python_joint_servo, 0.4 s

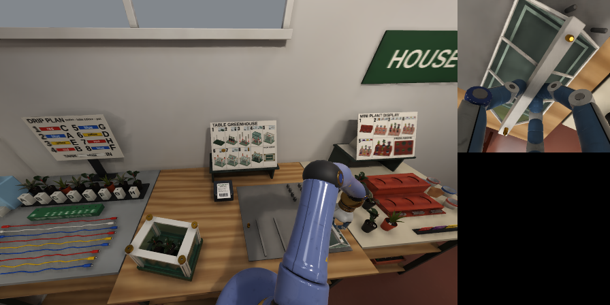R joints 26 54 -39 89 40 52 11, 384 -408 70, 0 0 -100, -1 -100 0, 9, tips 0 -19 147, 9 6 145, -4 6 146. Torso joints 584. Base. Camera 28 142 805, 81 -8 -58, -9 -100 0
arm.servo_j([0.453, 0.938, -0.680, 1.558, 0.703, 0.905, 0.195])
arm.gripper.move(0.009)
arm.move_thumb(0.000, -0.019, 0.147)
arm.move_index(0.009, 0.006, 0.145)
arm.move_middle(-0.004, 0.006, 0.146)
torso.move(0.584)
base.move(0.000, 0.000, 0.000)

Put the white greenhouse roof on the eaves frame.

arm.servo_j([0.451, 0.933, -0.682, 1.558, 0.700, 0.909, 0.197])
arm.gripper.move(0.000)
arm.move_thumb(0.000, 0.002, 0.136)
arm.move_index(-0.005, -0.006, 0.134)
arm.move_middle(0.012, -0.010, 0.131)
